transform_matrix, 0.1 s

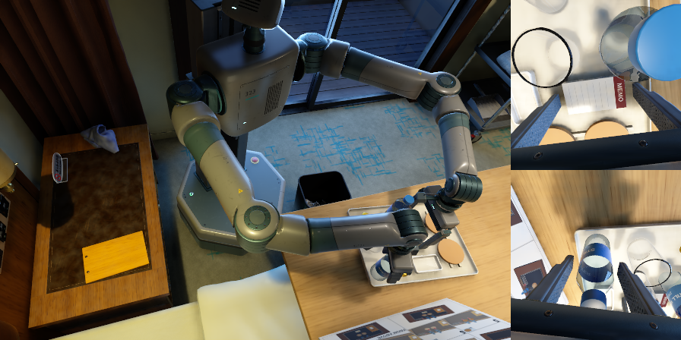R 744 27 859, 17 20 -97, -77 64 0, 75. L 708 237 801, 0 -1 -100, -89 46 0, 123. Base. Camera 714 -530 1769, -41 38 -83, 58 81 9
right matrix: -0.620 -0.766 0.169 0.744 -0.740 0.643 0.200 0.027 -0.262 -0.001 -0.965 0.859; gripper: 0.075
left matrix: -0.459 -0.888 -0.004 0.708 -0.888 0.459 -0.008 0.237 0.009 0.000 -1.000 0.801; gripper: 0.123
base: 0.000 0.000 0.000

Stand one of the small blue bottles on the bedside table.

right matrix: -0.620 -0.766 0.170 0.744 -0.739 0.643 0.200 0.028 -0.263 -0.001 -0.965 0.857
left matrix: -0.459 -0.888 -0.002 0.708 -0.888 0.459 -0.008 0.237 0.008 -0.002 -1.000 0.800
